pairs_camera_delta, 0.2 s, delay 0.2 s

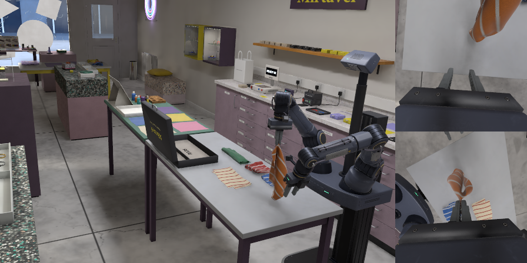R 400 54 1891, -4 95 30, -99 0 -13, 2. L 425 284 1750, -20 78 60, 90 -9 42, 38. Base. Camera 1774, 4 -95 -30

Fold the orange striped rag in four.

R: position x=+12 y=-12 z=-2 rotation rx=+0.0 ry=-0.3 rz=+0.0 grip=+1 | L: position x=+0 y=+0 z=+0 | base forward=+0 left=+0 turn_left=+0.0
